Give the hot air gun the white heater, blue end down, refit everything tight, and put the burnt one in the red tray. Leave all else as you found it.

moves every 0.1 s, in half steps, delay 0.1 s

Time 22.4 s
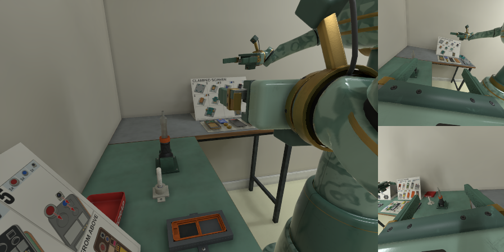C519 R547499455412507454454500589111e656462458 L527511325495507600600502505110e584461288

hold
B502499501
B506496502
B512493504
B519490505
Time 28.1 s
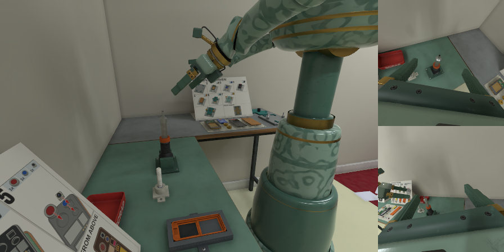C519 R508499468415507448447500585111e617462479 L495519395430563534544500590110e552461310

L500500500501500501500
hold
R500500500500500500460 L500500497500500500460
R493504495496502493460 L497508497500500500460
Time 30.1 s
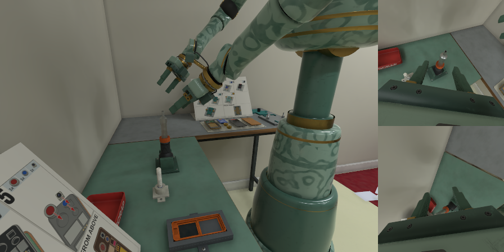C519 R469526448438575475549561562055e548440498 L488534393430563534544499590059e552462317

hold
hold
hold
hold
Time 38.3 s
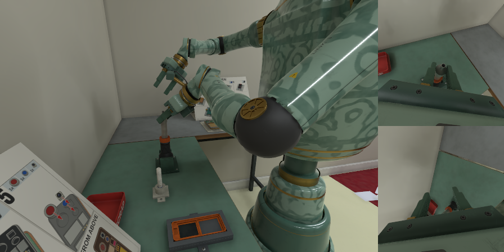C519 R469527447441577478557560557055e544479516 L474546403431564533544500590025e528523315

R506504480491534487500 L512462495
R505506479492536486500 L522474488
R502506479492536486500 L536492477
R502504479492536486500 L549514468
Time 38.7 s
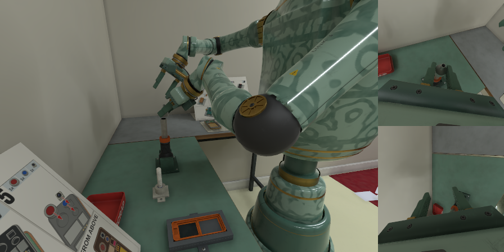C519 R469528442444582487574556537055e537479511 L477539401430563534544500590025e529523312

R505504479492536486500 L555546468
R507506478493536487500 L554574470
R505506479492534488500 L551590472
R504504480491534487500 L548594472
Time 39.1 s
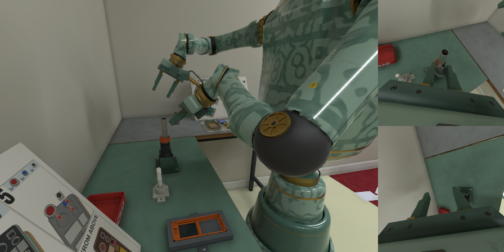C519 R470529438450587496586550513055e529479504 L488550395430563534544500590025e538528304

R505504479492536486500 L548596472
R507506478492536486500 L549596474
R507506478492536486500 L543592476
R507506478492536486500 L535588482
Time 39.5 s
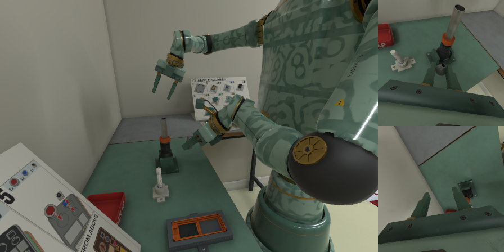C519 R471531434459591502590541487055e523478498 L498571389430563534543500590025e547533299

R505504476491536487500 L522580488
R505504476491534487500 L510568493
R507504478492534486500 L504550499
R507504478492536486500 L503534500
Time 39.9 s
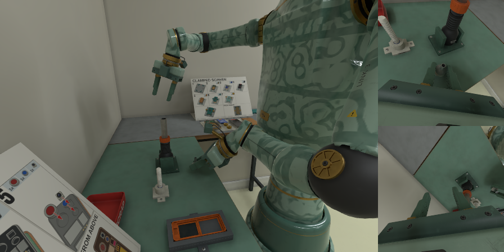C519 R472532429469595506587531462055e518476491 L501587387430563534543500590025e551535299

R505504476491536487500 L501520499
R505504476491534487500 L501510499
R507504478492534486500
R507504478492536486500
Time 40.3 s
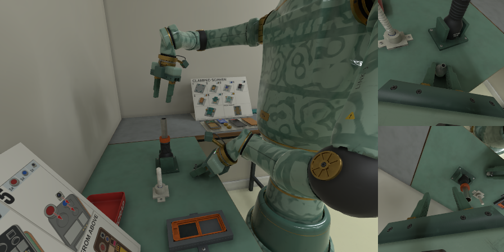C519 R473533423482598506575518436055e514474486 L502590387430563534543500590025e552536300

R507504475491536487500
R507504475491536487500
R507504475492534486500
R505504473493534487500
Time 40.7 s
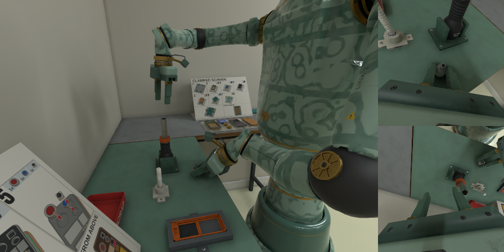C519 R474534419492600504559508420055e512473481 L502590387430563534543500590025e552536300

R504506466493530490500
R505508458493522493500
R506510448496512496500
R505512441
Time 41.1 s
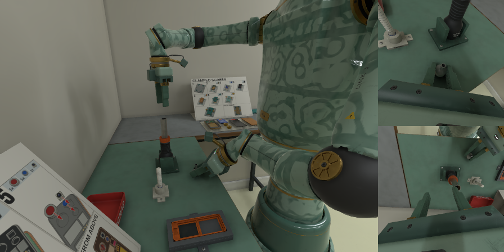C519 R475536411499600500543500410055e509473474 L502590387430563534543500590025e552536300

R503510451499502499500
R503508468
R502504487
hold
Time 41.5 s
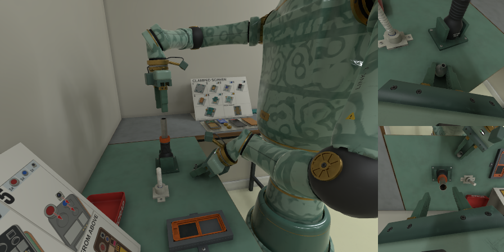C519 R476538402500600500541499409055e507474467 L502590387430563534544500590025e552536300

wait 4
R501498501
hold
hold
hold
L501504501499500499521
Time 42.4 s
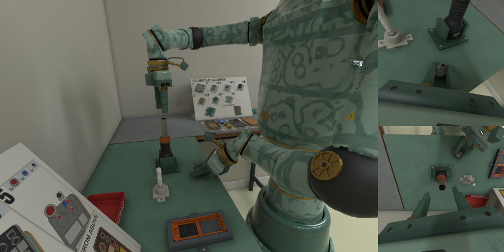C519 R476538402500600499541499409055e507474468 L502590387430563534543500590025e552536300

hold
hold
L503504506
R500504503 L506500503
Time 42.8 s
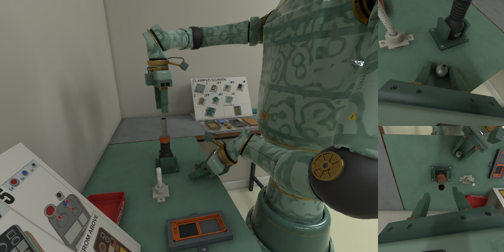C519 R476538402500600499541499409055e507474468 L501590386430563533543501590045e552536299

R501512499 L510494502
R503528497 L520482495
R504544496 L527468486
R503558497 L535462482
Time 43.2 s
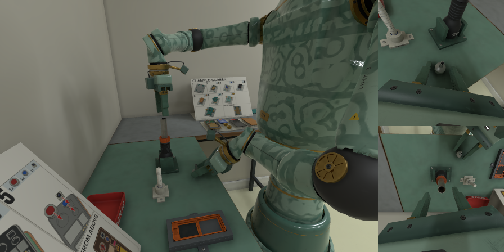C519 R476543402500600499541499409055e507478467 L505587385430563533544501590046e553535297

R501568499 L535460482
R501570501 L532466484
R501566501 L523474490
R501556499 L513486493
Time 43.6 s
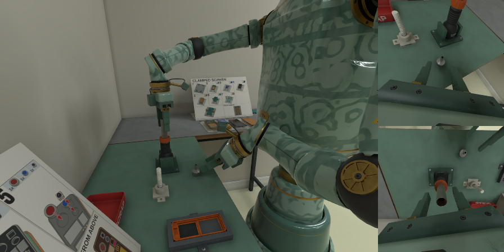C519 R476559402501600499541499409055e508487465 L512579382430563533544500590046e557535292

R501544499 L506494497
R500532500
R501520501
R501510501
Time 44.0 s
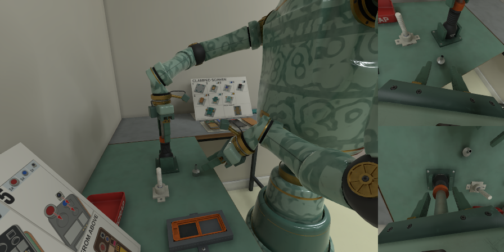C519 R476565402500600499541499409055e509491464 L512579382430563533544501590046e557535292

hold
R500500500
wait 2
R500500500500500500460
R500500500500500500460
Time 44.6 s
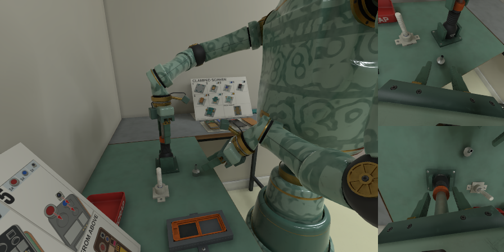C519 R476566402500600499541499409055e509492464 L512579382430563533544501590046e557535292

R501498499500500500460
R500498500501500501490
R500498500501484501490
R500498500500458500490
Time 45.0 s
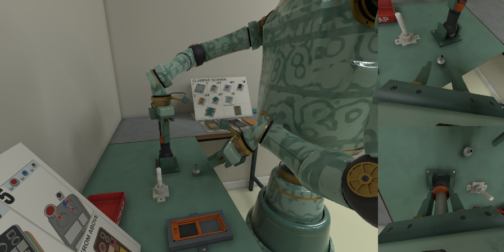C519 R476566402500600499542499409037e509492464 L512579382430563533544501590046e557535292

R501498501500428500500
R501498501499406501500
R501498501499394501500
R500498500499392501500
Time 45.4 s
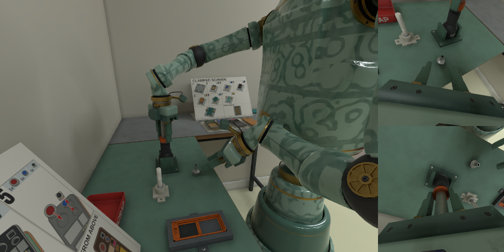C519 R476566402500600500588500453037e510494464 L512579382430563533544501590046e557535292

R500498500500392500500
R500498500500392500500
R501498501499392501500
R501498501499392501500
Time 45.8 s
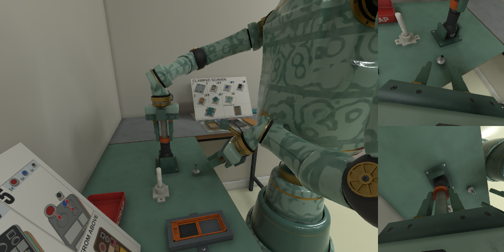C519 R476566402501600500598499520037e511497464 L512579382430563533544501590046e557535292

R501498501499392501500
R501498501499392501500
R500498500499392501500
R500498500497390500500
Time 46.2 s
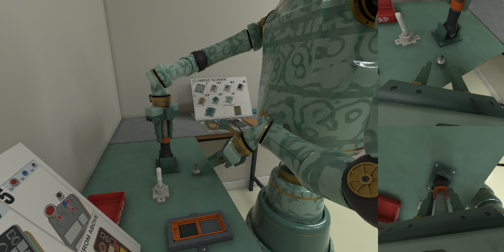C519 R476565402500600501556499583037e511499464 L512579382430563533544501590046e557535292

R500498500497392500500
R500498500497392500500
R501498501497392500500
R500498500497392500500
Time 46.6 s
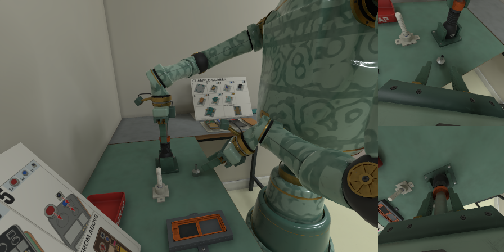C519 R476565402500600501480499598037e512501464 L512579382430563533544501590046e557535292

R500498500497392500500
R500498500497392500500
R500498500499400499500
R500498500499414499500
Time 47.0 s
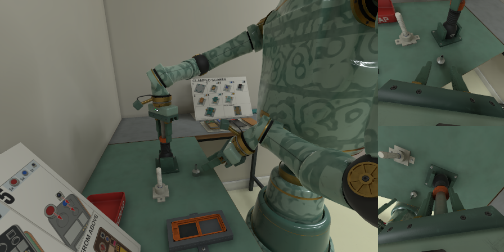C519 R476565402499600501417499556037e513503464 L512579382430563533544501590046e557535292

R500498500499440499500
R500498500499472499500
R500498500499492499500
hold
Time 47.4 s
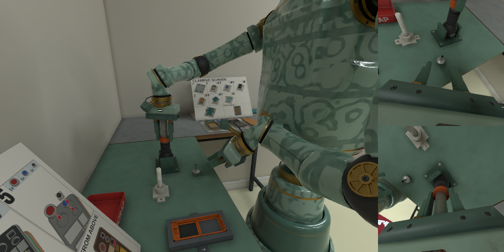C519 R476565402499600501403499524037e513504464 L512579382430563533544501590046e557535292

hold
R500498500499502499513
hold
hold
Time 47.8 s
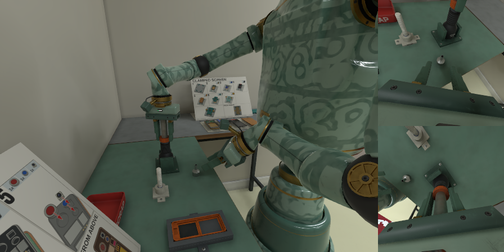C519 R476565402499600501403499524050e513504464 L512579382430563533544501590046e557535292

hold
R503500500500514500500
R503500500500542500500
R500500500500570500500
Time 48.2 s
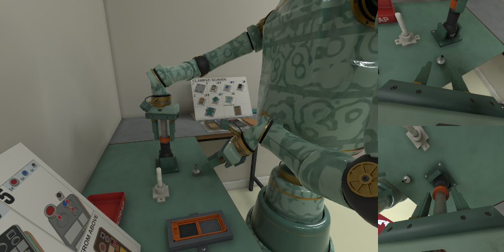C519 R476565402500600500405499531050e513503464 L512579382430563533544501590046e557535292

R500498500500592500500
R501498499500604500500
R501498499501606499500
R500500500501606499500
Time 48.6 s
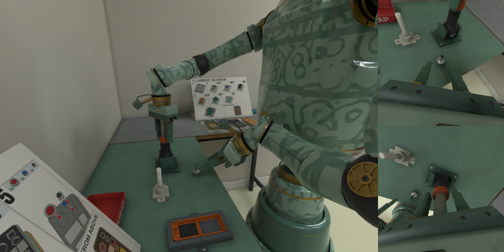C519 R476565402500600500445500583050e513502464 L512579382430563533544501590046e557535292

R500500500500608500500
R500500500500608500500
R500498500500608500500
R500498500500606500500
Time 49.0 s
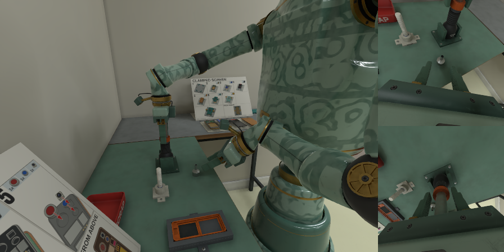C519 R476565402500600500519500598050e512500464 L512579382430563533544501590046e557535292

R500498500501606499500
R501500501501608499500e493482498
R501500499500608500500
R500498500500608500500
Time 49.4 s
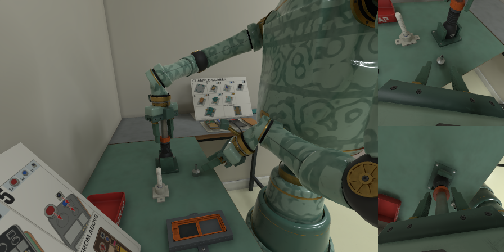C519 R476565402500600500583500556050e511497464 L512579382430563533544501590046e557534292

R501498501501606499500
R501498501501606499500
R500500500500608500500
R501500501500608500500
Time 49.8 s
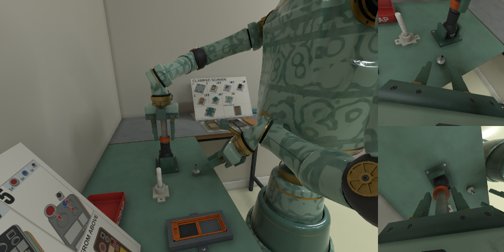C519 R476565402500600500598500482050e510495464 L512579382430563533544501590046e557534292

R501498501501608499500
R503498500501608499500
R501498499500606500500
R501500499500606500500
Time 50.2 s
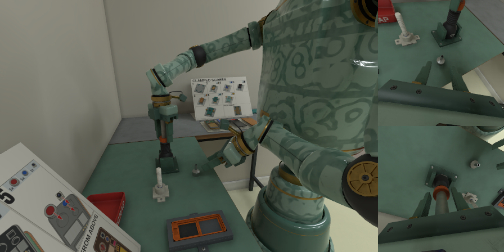C519 R476565402500600500557500418050e509492464 L512579382430563533544501590046e557534292

R500500500500608500500
R500498500500608500500
R503498500500606500500
R503498500501606499500
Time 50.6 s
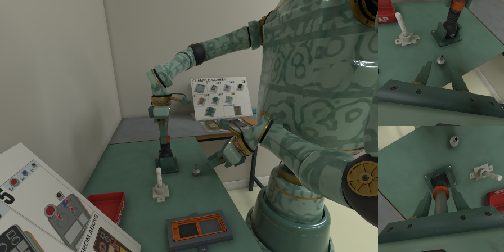C519 R476565402499600500483500402050e509490464 L512579382430563533544501590046e557534292

R501500499500608500500
R501500499500600500500
R501498499500584500500
R500498500500558500500
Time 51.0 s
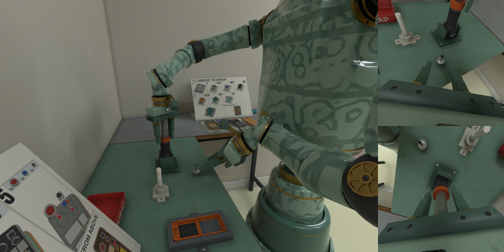C519 R477565402500600500421500439050e508487463 L512579382430563533544501590046e557534292

R501500501500528500500
hold
hold
hold
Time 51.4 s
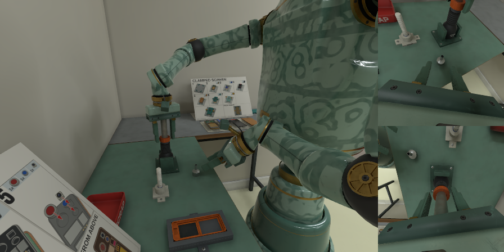C519 R477565402499600500411500455050e508487463 L512579382430563533544501590046e557534292

R501498499500500500460
R501498499500500500460
R500498500500500500460
R503500500500500500490
R501500501500484500490
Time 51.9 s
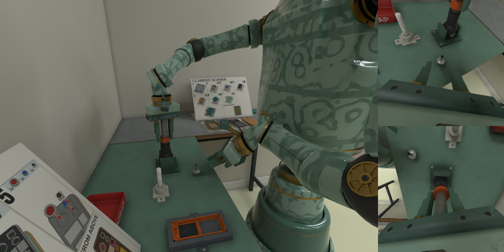C519 R476565402499600500411499455037e508487463 L512579382430563533544501590046e557534292

R501500501500458500490
R501500501500430500500
R501500501500410500500
R500500500500398500500
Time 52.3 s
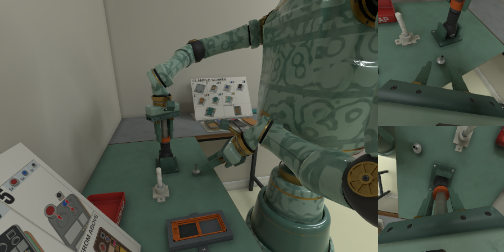C519 R477565402499600500432500426037e508489464 L512579382430563533544501590046e557534292

R500500500500394500500
R500500500500394500500
R500500500500394500500
R500500500500392500500
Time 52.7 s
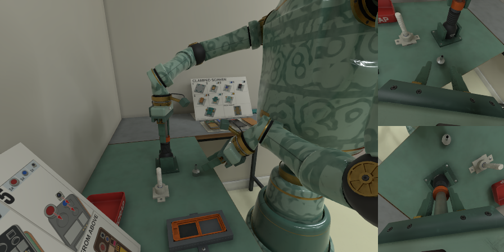C519 R477565402500600500502500400037e509491464 L512579382430563533544501590046e557534292

R500500500500394500500
R500500500499394499500
R499500499499394499500
R499500499499394499500
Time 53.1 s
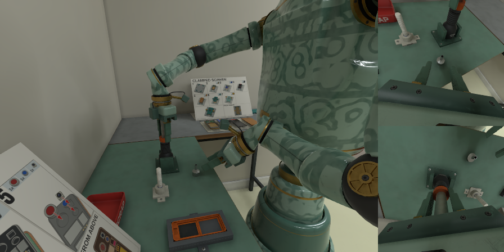C519 R477565402500600500578500437037e510494464 L512579382430563533544501590046e557534292

R499500499497394500500e501508499
R500500497497392500500
R500500497499394499500
R500498497499394499500
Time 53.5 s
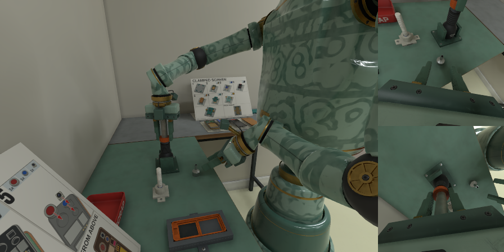C519 R476565402500600500600500509037e510496464 L512579382430563533544501590046e557534292

R500498497499394499500
R500498497499394499500
R501498499499394499500
R501498499499394499500
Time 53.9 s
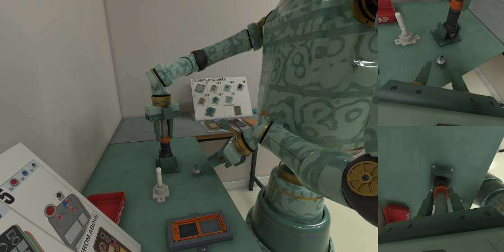C519 R476565402500600500572500569037e511498464 L512579382430563533544501590046e557534292

R503498497499394499500
R503498497500392500500
R503498497500392500500
R503498497499394499500
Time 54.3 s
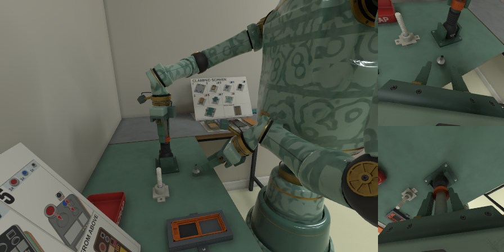C519 R476565402500600501503499600037e512500464 L512579382430563533544501590046e557534292

R503498497499394499500
R501498499499402499500
R503498500499416499500
R503498500499442499500
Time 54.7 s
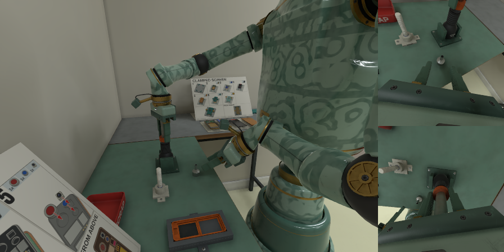C519 R476565402500600501436499577037e513502463 L512579382430563533544501590046e557534292

R503500500499472499500
hold
hold
R503500500500500500513
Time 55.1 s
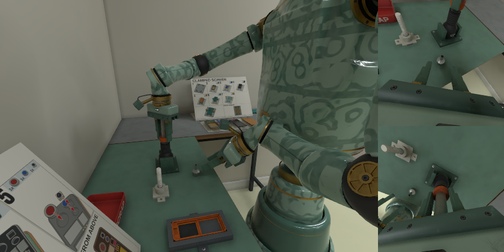C519 R476565401500600501422499563037e513503463 L512579382430563533544501590046e557534292

hold
hold
R500498500499500499500
R500498500499504499500
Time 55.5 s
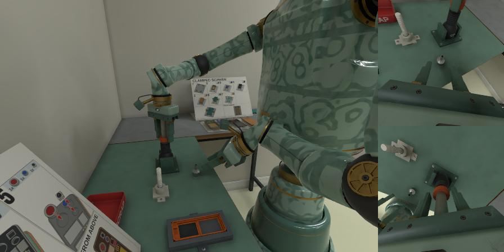C519 R477565402500600501422499563050e513503464 L512579382430563533544501590046e557534292

R500498500500530500500
R500500500500560500500
R501500499500588500500
R500498500500604500500
